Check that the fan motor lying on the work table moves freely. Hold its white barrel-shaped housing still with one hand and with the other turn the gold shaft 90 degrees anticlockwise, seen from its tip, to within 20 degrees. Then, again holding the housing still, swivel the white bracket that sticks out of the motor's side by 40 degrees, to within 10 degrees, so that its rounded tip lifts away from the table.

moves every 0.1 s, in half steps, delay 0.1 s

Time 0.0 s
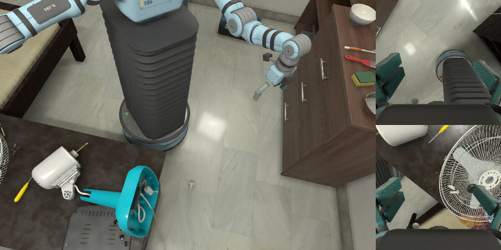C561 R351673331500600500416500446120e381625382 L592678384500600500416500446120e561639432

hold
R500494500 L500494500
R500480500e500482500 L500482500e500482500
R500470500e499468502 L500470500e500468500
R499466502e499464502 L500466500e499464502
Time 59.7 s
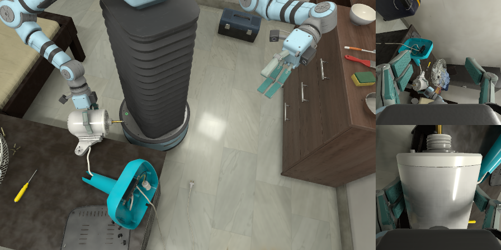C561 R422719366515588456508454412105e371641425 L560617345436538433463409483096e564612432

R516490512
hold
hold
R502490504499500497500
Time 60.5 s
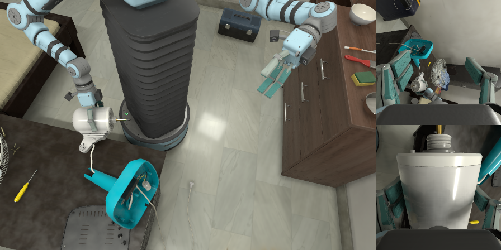C561 R426719369514589457505456411105e374645429 L560617345436538433463409483096e564612432

R546490529500510496500
R549488531500512496500
R549488531502514497500
R545490526502512497500
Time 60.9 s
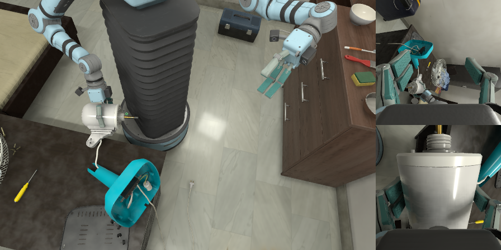C561 R434719374511589456498456410105e384657439 L560617345436538433463409483096e564612432

R541490521500510496500
R534490517500510496500
R526488515500508496500
R515488511
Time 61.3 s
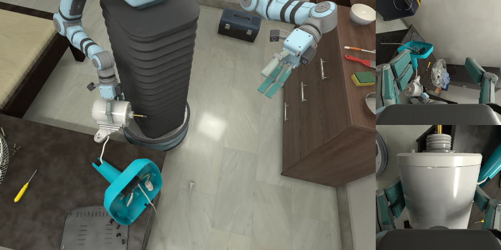C561 R443718378508590457490458410105e398665448 L560617345436538433463409483096e564612432

R506490506
hold
hold
R506490497500504496500
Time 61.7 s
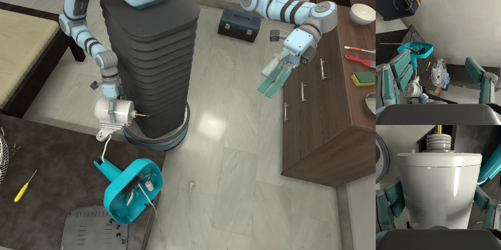C561 R444718378508590457488458410105e401666449 L560617345436538433463408483096e564612432

R518488489501510494500
R526486483501516494500
R534484478502518492500
R536484474503518490500
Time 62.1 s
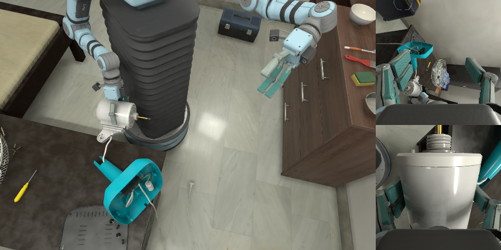C561 R447718376507590458481460410105e405669447 L560617345436538433463409483096e564612432

R536484477502520492500
R533486480502518492500
R531486483501516494500
R525486489501512494500
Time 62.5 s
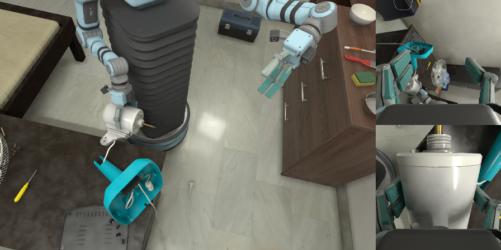C561 R455717370505592460466464413105e417674441 L560617345436538433463409483096e564612432

R518486492500510496500
R511488497
hold
hold
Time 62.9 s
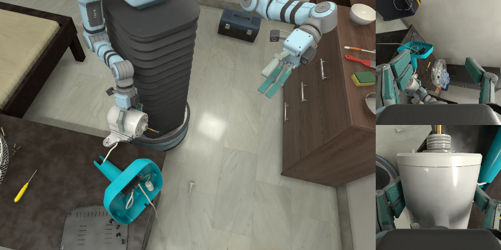C561 R459716367503592462459466415105e423675438 L560617345436538433463408483096e564612432

hold
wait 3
R500490504
hold
hold
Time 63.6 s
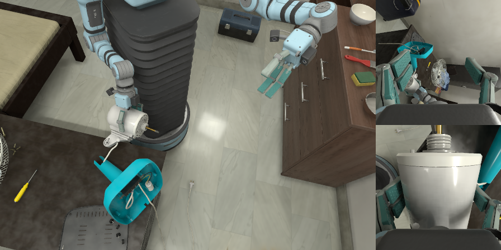C561 R459716367503592461459466415105e423675438 L560617345436538433463408483096e564612432

hold
R502488504 L500500504
Re499510497 L500508504e500512500
Re499520495 L501518505e500520500
R500490504e501530491 L502526504e500528500
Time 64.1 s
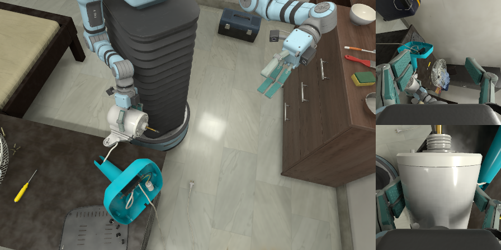C561 R459716367503592461459466415105e423675438 L560617345436538433463409483096e564613432

Re502534489 L501530503e500532500
Re504538486 L500532504e500536500
Re504536486 L500530504e500534500
R502492501e504530486 L501526503e500528500
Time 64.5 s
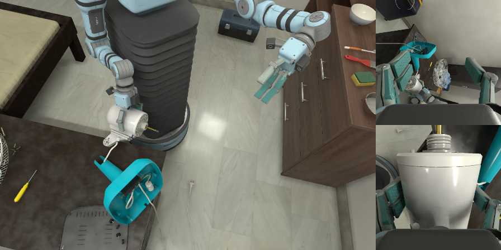C561 R458716368503592462459466415105e423683436 L560624345436538433463408483096e564620432

Re503520488 L501518503e500520500
R501492503 L500508504
L500502504
hold
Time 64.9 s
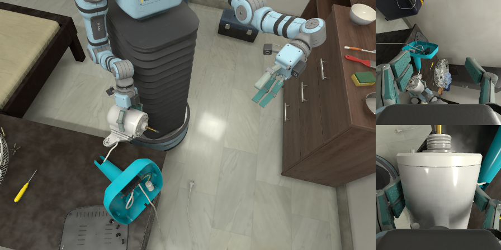C561 R459716368503592462459466415105e424687434 L560629345436538433463408483096e564625432

hold
hold
R509490496499508497500
R520490489500514496500
